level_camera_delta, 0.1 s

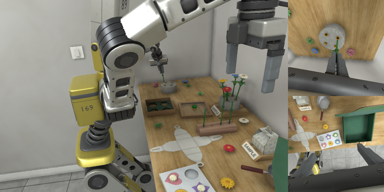R 210 175 426, 0 100 0, 21 0 -98, 110. L 81 460 1331, 21 91 35, -96 12 27, 4. Base. Camera 1418, -4 43 90, 100 9 0

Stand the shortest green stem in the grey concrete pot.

L501505502500500500496 B500500500
